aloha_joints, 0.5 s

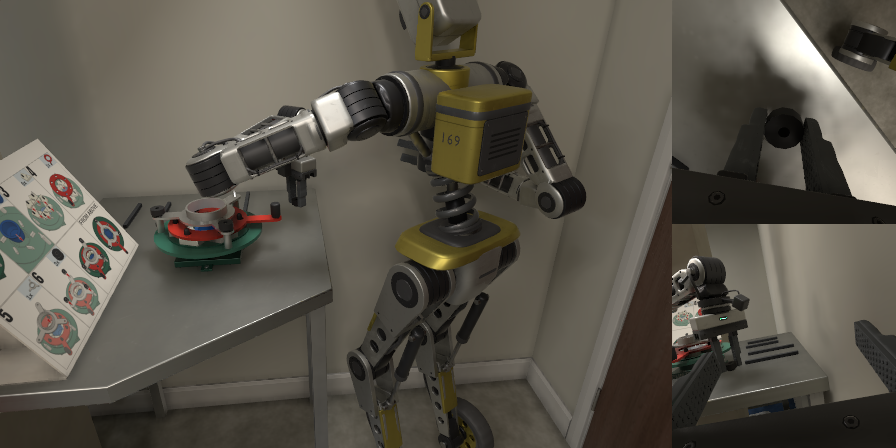R joints -46 -3 13 136 -67 63 -100, 256 -111 138, 60 76 25, 78 -63 5, 110. L joints 48 59 -59 134 -109 99 -17, 310 210 53, 1 -1 -100, -100 -10 -1, 29. Torso joints 432. Base. Camera -626 771 514, 72 -53 -44, -59 -80 -1
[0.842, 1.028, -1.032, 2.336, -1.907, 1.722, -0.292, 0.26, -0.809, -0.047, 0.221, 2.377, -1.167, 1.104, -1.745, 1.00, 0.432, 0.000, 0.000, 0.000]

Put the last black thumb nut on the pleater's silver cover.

[0.906, 1.264, -0.850, 2.311, -1.662, 1.750, -0.140, 0.00, -0.809, -0.047, 0.221, 2.377, -1.167, 1.104, -1.744, 1.00, 0.432, 0.000, 0.000, 0.000]
